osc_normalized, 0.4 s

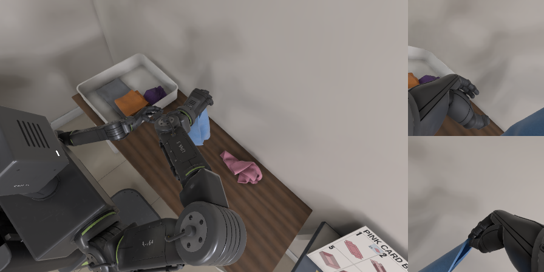R 539 -51 1259, 67 5 -74, 71 25 66, 0, tips 12 34 104, 19 43 106, 4 45 106, -11 38 102, -23 40 92. L 479 119 1011, 70 -67 -24, -69 -72 0, 44, tips 13 -11 105, 18 -67 105, 4 -68 105, -11 -69 102, -24 -70 92. Base. Camera 188 -304 1828, 40 24 -89, 70 -70 13

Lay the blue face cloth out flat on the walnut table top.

[-0.024, 0.010, -0.048, 0.120, 0.138, 0.277, 1.00, 0.002, 0.004, 0.005, -0.001, 0.005, 0.004, 0.000, 0.000, 0.000, 0.000, 0.000, 0.000, 0.000, 0.000, 0.000, 0.085, 0.030, -0.036, -0.004, -0.001, -0.206, -0.10, 0.000, 0.000, 0.000, 0.000, 0.000, 0.000, 0.000, 0.000, 0.000, 0.000, 0.000, 0.000, 0.000, 0.000, 0.000, 0.000, 0.000, 0.000]
